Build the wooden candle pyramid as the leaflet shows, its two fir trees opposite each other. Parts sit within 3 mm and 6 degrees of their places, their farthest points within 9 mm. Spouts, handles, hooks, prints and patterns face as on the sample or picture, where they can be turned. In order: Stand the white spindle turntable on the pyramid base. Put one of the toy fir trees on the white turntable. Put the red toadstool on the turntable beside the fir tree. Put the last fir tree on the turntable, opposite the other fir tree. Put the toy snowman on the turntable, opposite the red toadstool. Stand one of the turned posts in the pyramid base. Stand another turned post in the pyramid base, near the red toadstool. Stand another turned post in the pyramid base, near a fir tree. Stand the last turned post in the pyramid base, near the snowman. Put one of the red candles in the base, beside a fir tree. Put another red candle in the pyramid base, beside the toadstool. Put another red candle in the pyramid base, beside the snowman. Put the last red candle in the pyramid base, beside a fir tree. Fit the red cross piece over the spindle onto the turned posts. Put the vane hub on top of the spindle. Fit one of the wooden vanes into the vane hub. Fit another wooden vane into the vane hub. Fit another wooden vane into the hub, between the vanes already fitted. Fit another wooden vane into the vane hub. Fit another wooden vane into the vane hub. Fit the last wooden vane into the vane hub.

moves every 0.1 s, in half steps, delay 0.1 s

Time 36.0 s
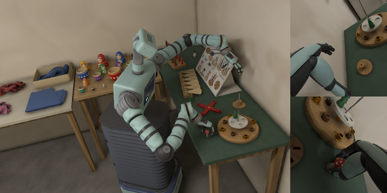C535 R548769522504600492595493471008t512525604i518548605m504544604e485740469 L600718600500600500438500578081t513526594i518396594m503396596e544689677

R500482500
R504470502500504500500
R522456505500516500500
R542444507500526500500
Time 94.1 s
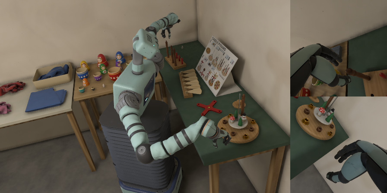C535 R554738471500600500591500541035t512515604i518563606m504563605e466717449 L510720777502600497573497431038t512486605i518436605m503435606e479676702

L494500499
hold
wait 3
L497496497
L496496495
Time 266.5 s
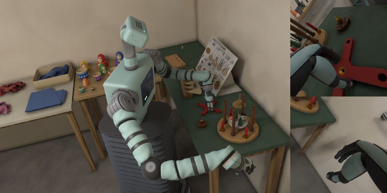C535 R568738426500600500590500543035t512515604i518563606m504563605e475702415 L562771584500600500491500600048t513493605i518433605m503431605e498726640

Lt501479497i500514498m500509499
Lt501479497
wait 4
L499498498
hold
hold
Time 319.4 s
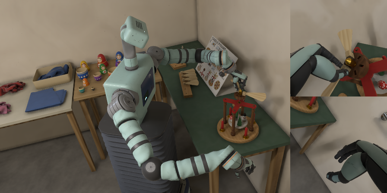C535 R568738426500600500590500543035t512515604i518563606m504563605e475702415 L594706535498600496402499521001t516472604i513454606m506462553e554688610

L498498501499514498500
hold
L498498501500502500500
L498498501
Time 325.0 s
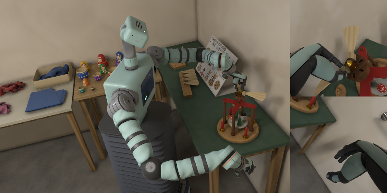C535 R568738426500600500590500543035t512515604i518563606m504563605e475701415 L594706535499600496400499496003t512473604i513453606m506463556e556685606

hold
hold
L498498501500498500500
L498498501500496500500
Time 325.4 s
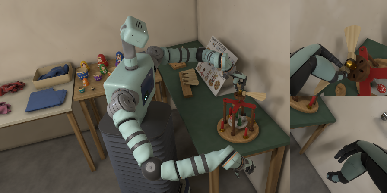C535 R568738426500600500590500543035t512515604i518563606m504563605e475701415 L594706535499600496400499495003t512473604i513453606m506463556e556684606

L500498503500494500500
L501498502500494500500
hold
L498498501
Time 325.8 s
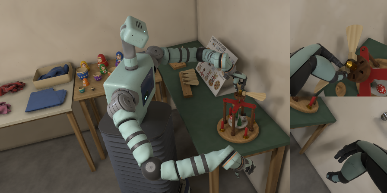C535 R568738426500600500590500543035t512515604i518563606m504563605e475701415 L594706535499600496400499491003t511474604i513453605m506463556e557684605

hold
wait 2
Lt504492498i501506498
Lt505491498i501507498m500500499
Lm500499498
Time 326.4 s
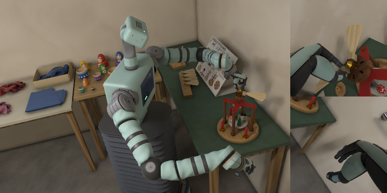C535 R568738426500600500590500543035t512515604i518563606m504563605e475701415 L594706535499600496400499491003t511474604i514453605m506463556e557684605

hold
Lm500499498
hold
hold
L498498501500496500500
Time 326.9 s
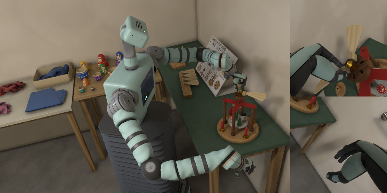C535 R568738426500600500590500543035t512515604i518563606m504563605e475701415 L594706535499600496400499491003t512474604i514453606m506462554e557684605

L498498501500492500500
hold
hold
L501498502500492500500
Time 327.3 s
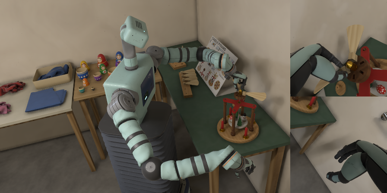C535 R568738426500600500590500543035t512515604i518563606m504563605e475701415 L594706535499600496401499488003t512474604i514453606m506462554e557683605

L501498502500488500500
L500496500502492499500
hold
hold
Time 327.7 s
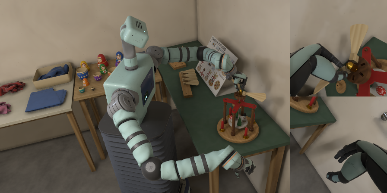C535 R568738426500600500590500543035t512515604i518563606m504563605e475701415 L595706535500600496402499482003t512474604i514453606m506462554e557681604

hold
L500498503499502506500
L500498503499506508500
L498498501499508508500
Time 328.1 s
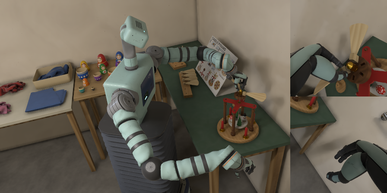C535 R568738426500600500590500543035t512515604i518563606m504563605e475701415 L595706535496600496401496484003t513474604i514453606m506462554e557681604

L498498501499506508500
hold
L498498501
hold
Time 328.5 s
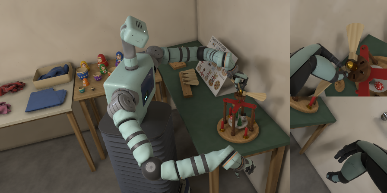C535 R568738426500600500590500543035t512515604i518563606m504563605e475701415 L595706535492600496401492487003t513474605i514453606m506462554e557681604

hold
L498498501501506504500
L501498502501510507500
L501498502499510508500
L500498500499510508500
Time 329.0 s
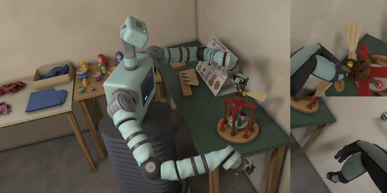C535 R568738426500600500590500543035t512515604i518563606m504563605e475701415 L595706535488599497401488492004t513474605i514453606m506462554e557682604

L500498500499510508500
L498498501499510508500
L498498501499506506500
hold
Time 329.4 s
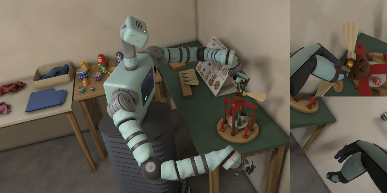C535 R568738426500600500590500543035t512515604i518563606m504563605e475701415 L595706535482598498402482498004t514474605i514454606m506462554e557682604

hold
L498498501500504503500
L498498501501508504500
L498498501501510504500
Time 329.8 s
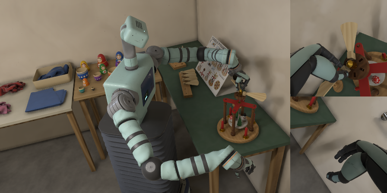C535 R568738426500600500590500543035t512515604i518563606m504563605e475701415 L595706535480598498402480501004t514474605i514454606m506462554e557682603

L500498500498510504500
L500498500498510504500e498514494
L498498501498510504500
L498498501500506503500t500491497i501506498
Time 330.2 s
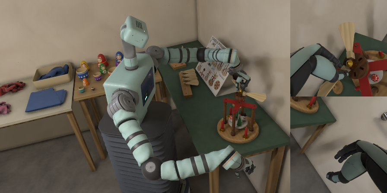C535 R568738426500600500590500543035t512515604i518563606m504563605e475701415 L595706535477597500403477509004t515474605i514454606m506462554e557684603

hold
hold
L496496501500504500500
L497496503501510502500
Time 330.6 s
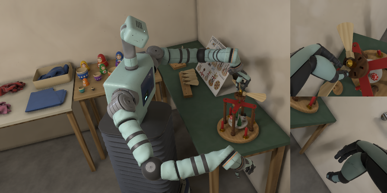C535 R568738426500600500590500543035t512515604i518563606m504563605e475701415 L595706535476597500403476511004t515474605i514454605m506462554e557684603

L498498501500512503500
L498498501500510503500
L498496501498510501500
L497496500498510501500
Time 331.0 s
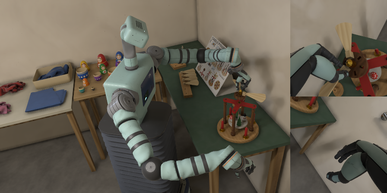C535 R568738426500600500590500543035t512515604i518563606m504563605e475701415 L595706535475597502405475519004t515474604i514453606m506462554e557685603

hold
L497498503
hold
Lt499491497
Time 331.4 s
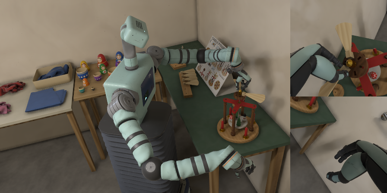C535 R568738426500600500590500543035t512515604i518563606m504563605e475701415 L595706535475597503406475522004t515474604i513453606m506462554e557685603

L498498501500502500500
L498498501501506502500
L498498501501510504500
L498498501501510504500
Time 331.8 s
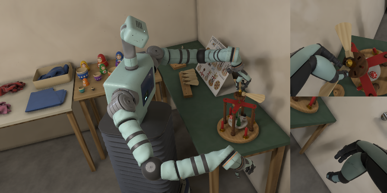C535 R568738426500600500590500543035t512515604i518563606m504563605e475701415 L595706535474596504407474525004t514474604i513453606m506462554e557686603

L498496501500510503500
hold
L497498503500502500500
hold
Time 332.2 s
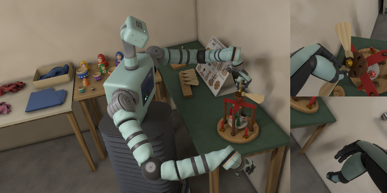C535 R568738426500600500590500543035t512515604i518563606m504563605e475701415 L595706535473596506409472530004t514474604i513453606m506462554e557686602

hold
L498496501500504503500
L497496500501508504500
L497498500501508504500
L498498501501508504500t498491498
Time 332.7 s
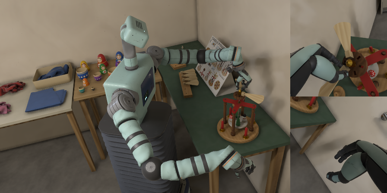C535 R568738426500600500590500543035t512515604i518563606m504563605e475701415 L595706535471595507411470534004t514474604i513453606m506462554e557686602

hold
hold
hold
Lt499493498i501505498
Lt499498499i500502499
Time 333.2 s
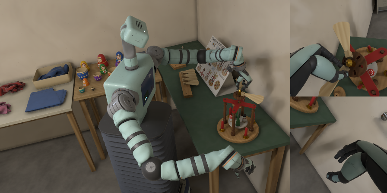C535 R568738426500600500590500543035t512515604i518563606m504563605e475701415 L595706535470595508412469536004t514474605i513453606m506462554e557686601

Lt500501500i500499500
Lt500501500i500499500
Lt500502500i500498500
Lt500502500i500498500
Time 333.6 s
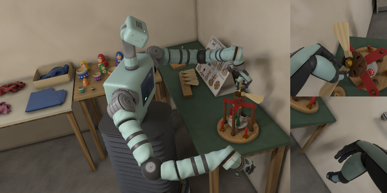C535 R568738426500600500590500543035t512515604i518563606m504563605e475701415 L595706535470595508412469536007t514476605i513451606m506462554e557686601

Lt500504500i499496500
Lt500502500i499495500m500500501
Lt499499500m500501504
Lm500500504
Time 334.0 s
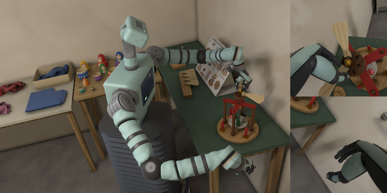C535 R568738426500600500590500543035t512515604i518563606m504563605e475701415 L595706535470595508412469536011t514478605i513447606m506462554e557686601

L498494501m500501505
L498480501m500499503
L495466504t500501500i500498500m500500502
L490464513499502498500t500503500i500496500m499500502e502486506
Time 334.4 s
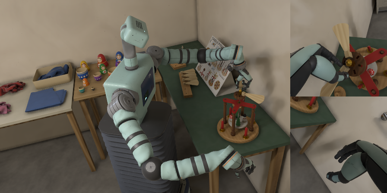C535 R568738426500600500590500543035t512515604i518563606m504563605e475701415 L595703535470595508412469536010t513477605i513445606m506462560e557683601

L485466528499508498500
L469472554497518497500i500498500
L457478580496526495500m500500501
L450490593495530494500e463522590
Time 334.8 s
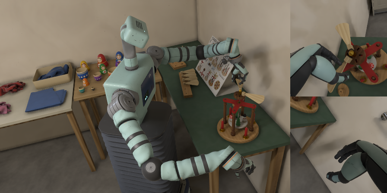C535 R568739426500600501590500543035t512515604i518563606m504563605e475701415 L589697545474596510416472547014t513479605i513442606m505463561e555682613

L446500597495530494500e452532592
L444508599495530497500e442534590
L446516597496528498500e431536586
L447524596496526498500m500501501e423540580
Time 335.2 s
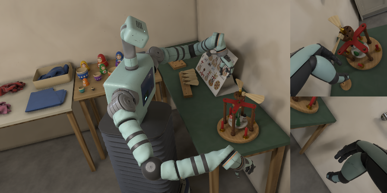C535 R568738426500600501590500543035t512515604i518563606m504563605e475701415 L578699566481598510427479565014t513479605i513442606m505463562e541690634

L446530594496524498500e415546570
L446536594497524497500e411552559
L447538593497524497500e408554545
L448542590496524498500e405558532
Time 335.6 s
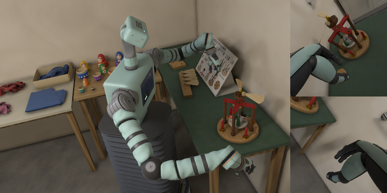C535 R568738426500600501590500543035t512515604i518563606m504563605e475702415 L567707587486599510440484578014t513479605i513442606m505464563e521702647

L449544589497522500500e404556522
L449546589497522500500e405550514
L451548588496522498500e409546506
L451550588496522498500e412540500
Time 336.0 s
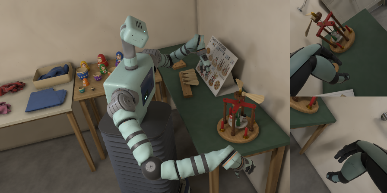C535 R568738426500600501590500543035t512515604i518563606m504563605e475701415 L556717606489599508454488588014t513479605i513442606m505464563e500714650

L451552588496522501500e419530497
L452552589496522501500e423514501
L454554588497522500500e425500507
L454554588497524500500e433488514
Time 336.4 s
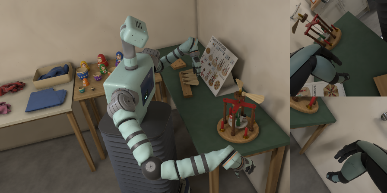C535 R568738426500600500590500543035t512515604i518563606m504563605e475701415 L546729625491599505469492595014t513479605i513442606m505464563e482718650

L454554588494526499500e442480515
L455554587493526501500e451472520
L455556587494526499500e464470519
L458558581496526501500e477474516
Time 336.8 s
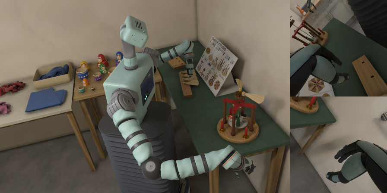C535 R568738426500600500590500543035t512515604i518563606m504563605e476702415 L537742644493600501488498599014t513479605i513442606m505464563e471713653

L465556571496522501500e491484508
L474546547498512501500e497494503
L483534527500506500500e498498501
L492518512e498500501
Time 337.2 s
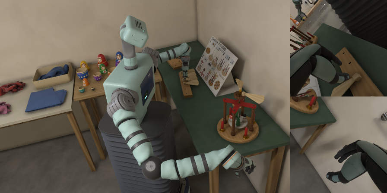C535 R568738426500600500590500543035t512515604i518563606m504563605e476701415 L532752655492600499499501600014t513479605i513442606m505464563e470710655

hold
hold
hold
hold
hold
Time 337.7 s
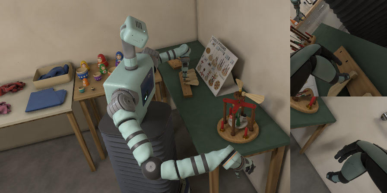C535 R568738426500600500590500543035t512515604i518563606m504563605e476702415 L532753655492600500499500600014t513479605i513442606m505464563e470710655

hold
L499496498
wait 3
L497508503
L497520503500502500500
L498528501
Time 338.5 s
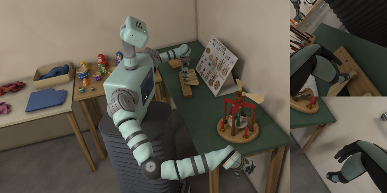C535 R568738426500600500590500543035t512515604i518563606m504563605e476702415 L531754655492600500499500600014t513479605i513442606m505464563e470711655

L497534500t500496500i500504500
L497532500t500494500i500506500
L499522498t500494500i500506500
L499510498t500494500i501507500
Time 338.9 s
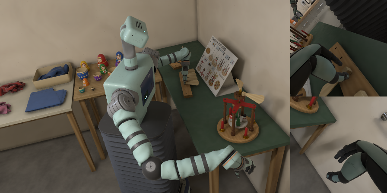C535 R568738426500600500590500543035t512515604i518563606m504563605e476702415 L531762656492600499500501600008t513475605i513446606m505464563e472716651

Lt500494500i501507500
Lt500494500i501507500
Lt500497499i500504499
Lt500492497i501508497m500500498
